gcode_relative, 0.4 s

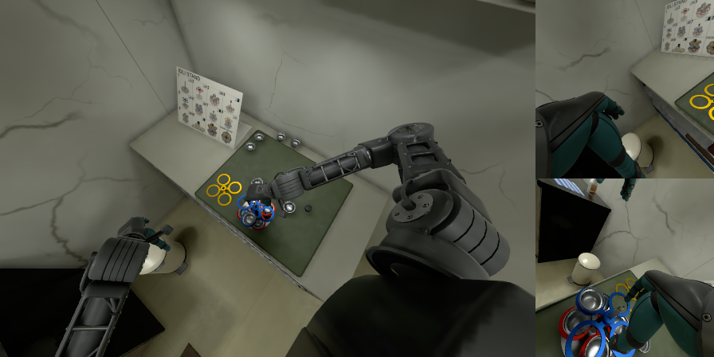R 386 -206 992, 3 -3 -100, 89 46 1, 42, tips 15 7 125, 15 86 126, 7 43 74, -10 40 66. L 527 102 1107, 0 0 -100, -100 0 0, 96, tips 15 12 123, 21 -106 124, 4 -106 125, -13 -107 122. Base. Camera 201 -48 1673, 29 -35 -89, -76 -65 0

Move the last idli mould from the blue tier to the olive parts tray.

T1 G91 G1 X0.2 Y50.0 Z-17.4 A1.2 B1.2 C-1.1 S42.1
